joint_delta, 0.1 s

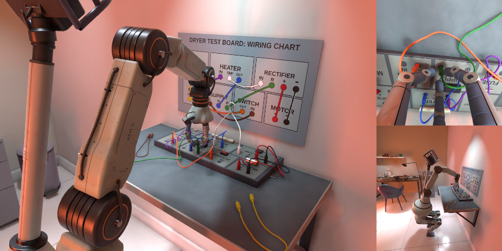R joints -13 7 94 -3 65 -53, 475 93 73, 0 0 -100, 40 92 0, 21, tips 0 -18 147, 16 9 147, -17 10 147. Torso joints 19. Base. Camera -260 -480 505, 71 61 -36, 65 -76 1

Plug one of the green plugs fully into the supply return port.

R500500500501499500499t500503500i498499500m502499500
